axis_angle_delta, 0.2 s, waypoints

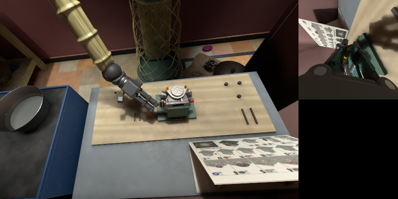R 869 -108 105, 61 68 -41, -57 2 -82, 14. Camera 1149 -87 670, -48 -5 -87, 9 99 -10

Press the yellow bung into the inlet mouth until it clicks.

position: 0.2 1.2 -0.2; rotation: -0.13 -0.08 -0.99 0.4; gripper: 0.9
